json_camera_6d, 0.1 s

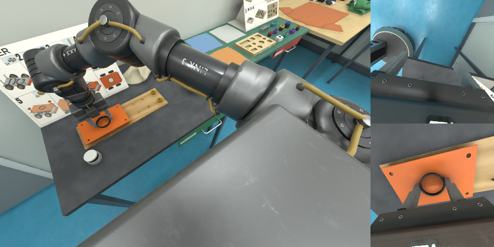R -352 -12 607, 0 53 85, 79 -52 33, 57. L -558 177 317, 0 54 84, -65 -64 41, 110. Base. Head -36 58. Camera 1325, 0 -54 -84
{"right": {"position": [-0.352, -0.012, 0.607], "rotation": [-0.614, -0.668, 0.421, 0.789, -0.520, 0.326], "gripper": 0.057}, "left": {"position": [-0.558, 0.177, 0.317], "rotation": [-0.757, 0.552, -0.350, -0.654, -0.637, 0.409], "gripper": 0.110}, "base": [0.000, 0.000, 0.000], "head": [-0.624, 1.005]}

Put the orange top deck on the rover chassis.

{"right": {"position": [-0.352, -0.014, 0.605], "rotation": [-0.613, -0.669, 0.419, 0.790, -0.519, 0.326], "gripper": 0.047}, "left": {"position": [-0.558, 0.177, 0.317], "rotation": [-0.757, 0.552, -0.350, -0.654, -0.637, 0.409], "gripper": 0.110}, "base": [0.000, 0.000, 0.000], "head": [-0.624, 1.005]}
